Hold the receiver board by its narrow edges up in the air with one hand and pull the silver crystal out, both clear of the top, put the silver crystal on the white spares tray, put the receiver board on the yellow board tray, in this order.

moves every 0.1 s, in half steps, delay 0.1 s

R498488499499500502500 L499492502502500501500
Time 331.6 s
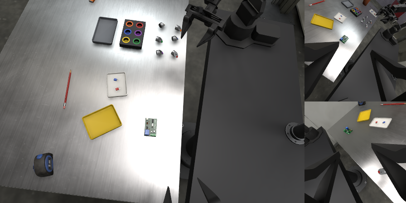C567 R540630365448550431424510564066 L523609249487549586594479526066

L496500509501502502500
L493512521497504503500
L485538544491510507500
L477566565484514509500
L471588583480518510500
L470600592478520510500
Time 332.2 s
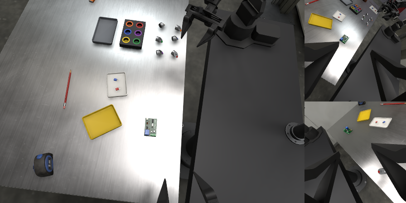C567 R540630366448550431424510564066 L521615254490553585596482523066

L467604597477520513500
L460598601477520513500
L457596606479520512500
L457596606479520512500
L458596603479522514500
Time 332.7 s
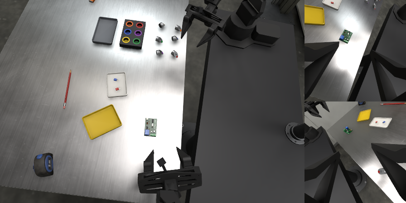C567 R540630366448550431424510564066 L515637272498566575599491510066

L460594596479522514500
L463580583481520514500
L467560567486514510500
L474534547492510508500
L481512530
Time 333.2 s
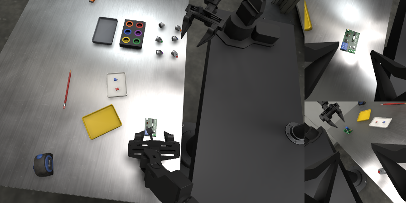C567 R540630366448550431424510564066 L509657289504577563600498497066

hold
hold
L493490510
L492494517
L492502523505500505494
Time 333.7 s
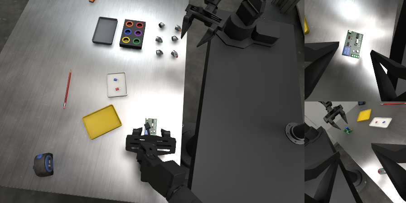C567 R540630366448550431424510564066 L507660292504579561600499494066

L488514532506500507500
L487526537508500508500
L490532530505500505500
L496530516
L498520509502498499500
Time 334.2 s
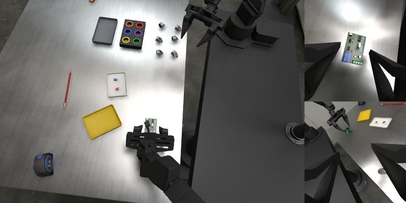C567 R540630366448550431424510564066 L507666295503578562600502493060

L498510507
hold
hold
L498490509502500501492
L495480512503500503460
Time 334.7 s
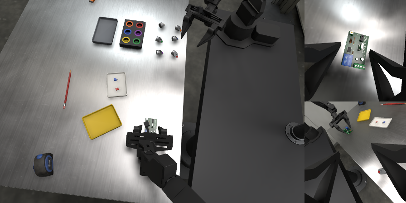C567 R540630366448550431424510564066 L506668296503578563600501494060

L497478513505502503460
L497476513505502503490
L497478511505502503490
R495488497 L495476512505500503490
R489488489499496502500 L495468512
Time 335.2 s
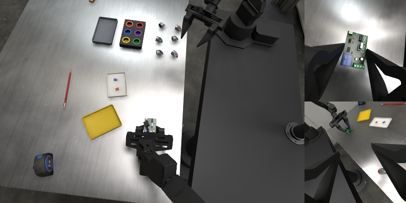C567 R540630366448550431424510564066 L506668296503578563600501494044

R477486477501492504500 L497454511
R454482455502482506500 L500430515
R434478435504474507500 L500400523510504506500
R417476419506466507500 L497380542516508506500
R409476413508464506500 L493374564522512504500
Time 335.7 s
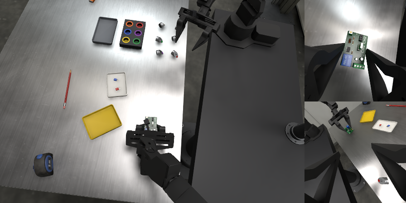C567 R534630359454551427418507557066 L507662297504578563600500495044

R406476410508462506500 L494384589530516502500
R408476407508462506500 L495396609535520500500
R412474406508462506500 L497412621537522498500
R419476411508464506500 L500426625536520494500
R433478425506470507500 L499436606530516496500
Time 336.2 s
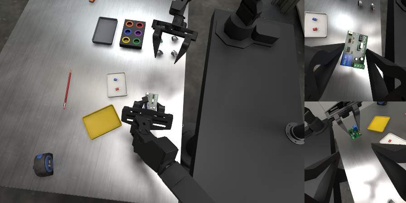C567 R516628342473556421406503535066 L506645314512566575598501483044

R450480448504478507500 L499448579524512497500
R469480469 L499462550516508500500
R483480484
hold
hold
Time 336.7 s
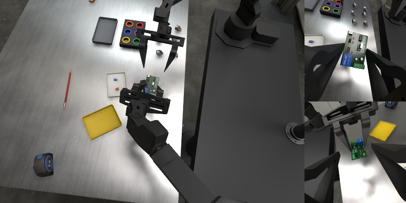C567 R508627334481558421403501524066 L506640326519557580597501477044

R499492490499500504490 L498478509
R500502485497500505464
R503516472496498507500
R504528463496498509488
R503530460496498507500
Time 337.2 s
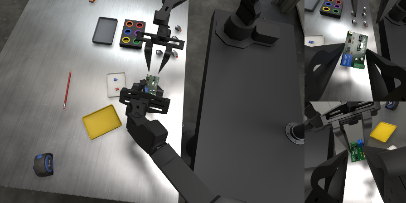C567 R508629332480557420403499523020 L506640326519557580597501476044

R502526462496500507500
R495512468495500505500
R489500476495500505500
R489492482
R488486487
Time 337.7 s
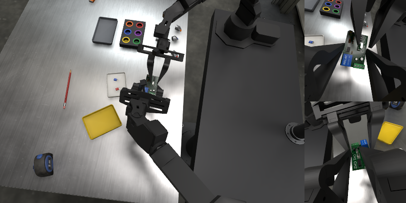C567 R508636326480556419402496522019 L506640326519557580597501476044

hold
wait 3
R497472497495502505500
R500466500
R501466504495504505500
R504468505
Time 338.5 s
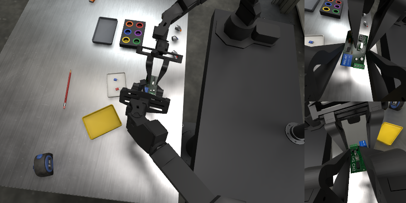C567 R507636325479555419403496522019 L506640326519557580597501476044

R502464506
hold
hold
R499460502
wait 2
R499460502494502508481
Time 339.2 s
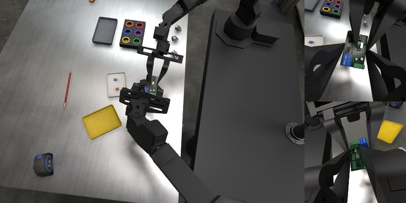C567 R508637326479556420403497523019 L506640326519557580597501476044

hold
hold
hold
R499456498
R500450494496500507500
R500442492496498507500
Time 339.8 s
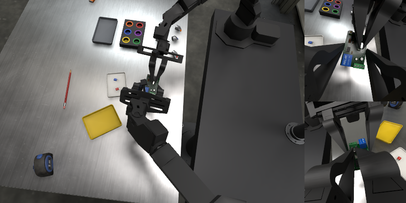C567 R508637326478555419403496524004 L506640326519557580597501476044

R499436490
R499430488
R498426486
R498420484
R499410482
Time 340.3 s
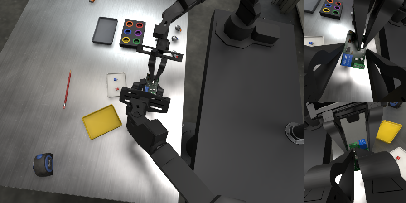C567 R507635326479557420403497523004 L506640327519556581597501476044

R500412485
R501422489
R500432494
hold
R501446496
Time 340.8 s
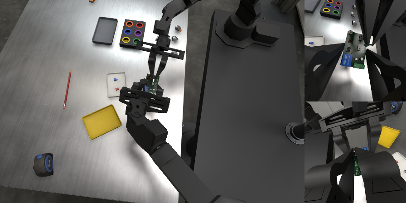C567 R507629324479556420403497523004 L506640327519556581597501476044

hold
hold
R492458500496504507500 L486488496501496502500
R479468506497510505500 L472492483498488501500
R459484518502520501500 L446500463494476500500
R437502528506530500500 L424504442492466500500
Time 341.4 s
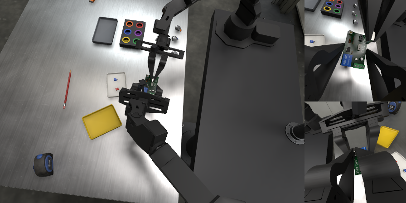C567 R506629324477556421403497525004 L504641326517557580598500479044

R417522538512536497500 L408500430490460501500
R406536543513538496500 L400490424488456503500
R406540543515538494500 L399490422488456503500
R408544542515538496500 L399492422487456506500
R409546540517538495500 L399494422487456506500
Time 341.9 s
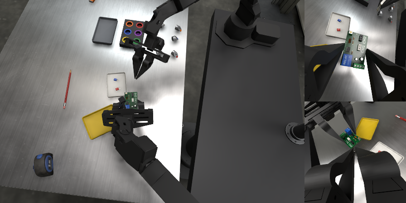C567 R492638332464565434413501548004 L487648312498567574600496507044

R411546539517538495500 L399494422487456506500
R409542540517538495500 L402492424487458506500
R410536542516536498500 L409492426487460506500
R423526536514528498500 L423490439491468507500
R442514529511520501500 L440486457494476508500
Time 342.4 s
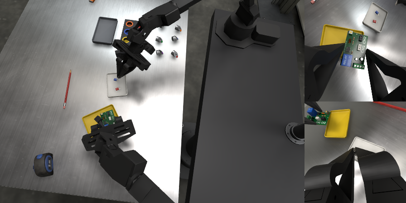C567 R476651339454575453429500570004 L469653296478576562593496537044

R463500517 L462482477498486507500
hold
hold
L489476505
R491478498
R486484496
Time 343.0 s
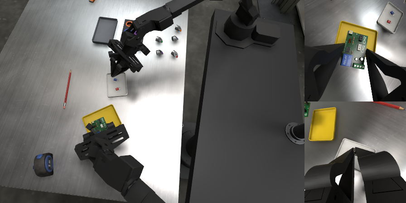C567 R471654343452578460433497575004 L464655291473578557590499544044

R481492491495500505500
R473510487495498504500
R468524484
R474534489495498504500
R484534496496498501500
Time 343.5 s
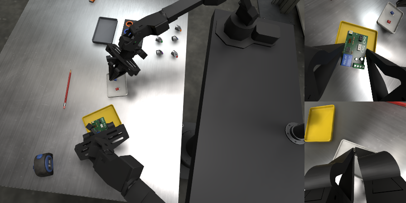C567 R468660341453578459432498574004 L464654291473578557590499544044

R489520499
R492506500
hold
hold
hold
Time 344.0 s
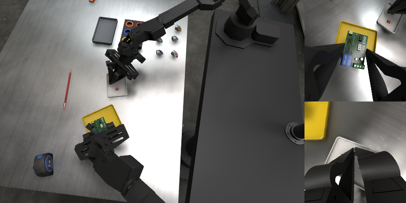C567 R467666340454578457432499573004 L464654291473577557590499544044

R496490501499502502513 L489476505
hold
hold
hold
R496480499
R491450498498500507500
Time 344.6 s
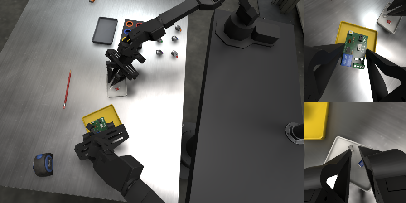C567 R467666341453578458432499573017 L464654291473577557590499544044

R491416498496500509505 L490478507
R499390504493500512500 L490486515504500505500
R508364512488500516522 L489496526
R527350530481500522500 L487510541506500507500
R545356550476500527519 L483518552507500509500
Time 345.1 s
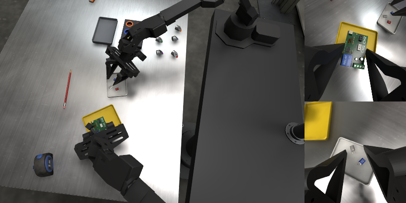C567 R468661341453577457432499573040 L463655292473577557590499544044

R558360565472502533500 L483524557
R564366572470504533507 L485526550507500509500
R557384563473508528500 L491526534505500505500
R545406548477508521500 L495526518503500503500
R526432528 L494516510
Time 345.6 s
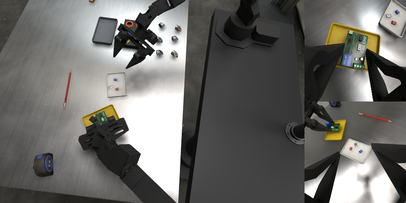C567 R479641352443562446430497572066 L462664300471576558590501544044

R514448513488504510500 L496506507
L495498505
L497494505
hold
hold
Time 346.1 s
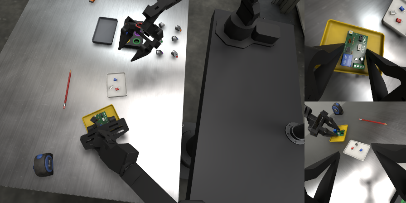C567 R483638355440557444432500573066 L462667300471576559590500544044

L498476507503500503500
L497460511506502507513
L497456511
hold
hold
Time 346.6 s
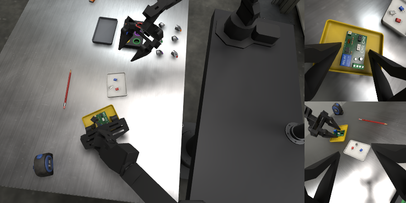C567 R483638355440557444432500573066 L462667301471576559590501544057

L494454510
L493446506
L492434502
L498414492508500506500
L504398478510498507504
L517384456516498512500
L530380438523498514504
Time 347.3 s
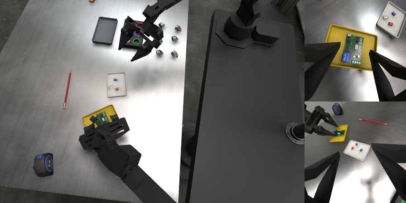C567 R483638355440557444432500573066 L463660299471575560590500544061

L539376425528498517500
L540380420531496514500
L533396431528496511500
L525418447523496508500
L516442468
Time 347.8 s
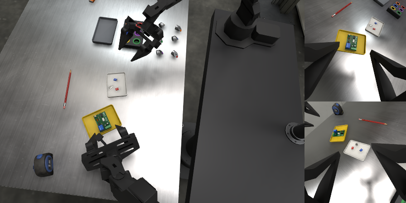C567 R483638355440557444432500573066 L470642284466563570590502543064

hold
hold
hold
hold
hold
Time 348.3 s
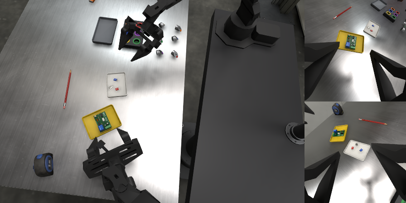C567 R483638355440557444432500573066 L472640282465560572590500543064

hold
hold
hold
hold
hold
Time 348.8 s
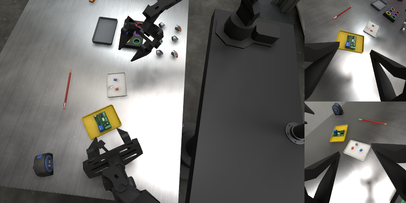C567 R483638355440557444432500573066 L472640282465560572590500543064

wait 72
R496462501
hold
hold
hold
hold
hold
hold
hold
hold
hold
hold
hold
hold
hold
hold
hold
hold
hold
hold
hold
hold
hold
hold
hold
hold
hold
hold
hold
hold
hold
hold
hold
hold
hold
hold
hold
hold
hold
hold
hold
hold
hold
hold
hold
hold
hold
hold
hold
hold
hold
hold
hold
hold
hold
hold
hold
hold
hold
hold
hold
hold
hold
hold
hold
hold
hold
hold
hold
hold
hold
hold
done
